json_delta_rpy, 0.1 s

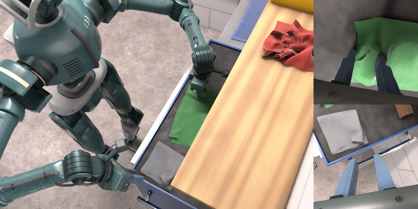R 471 -260 580, 36 36 -86, 93 -21 30, 27. L 472 178 408, 0 -2 -100, 8 -100 2, 32. Base. Camera 736 -403 1417, -34 39 -86, 86 49 -12

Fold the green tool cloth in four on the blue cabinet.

{"left": {"position": {"x": 0.5, "y": -1.5, "z": -1.0}}}
